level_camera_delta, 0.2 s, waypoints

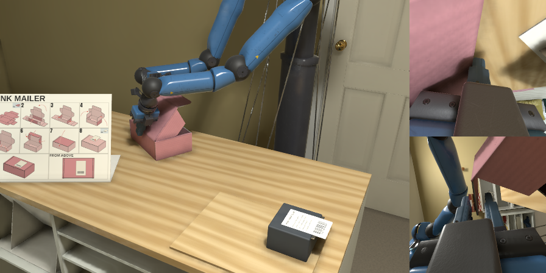R -164 548 1564, 52 0 -85, -3 100 -2, 26. L -250 660 1400, -31 90 30, -85 -12 -51, 0. Base. Camera 737, 0 44 90, 100 0 0

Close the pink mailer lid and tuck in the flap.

R489500519500500502501 L500500500500500500501 B500501500
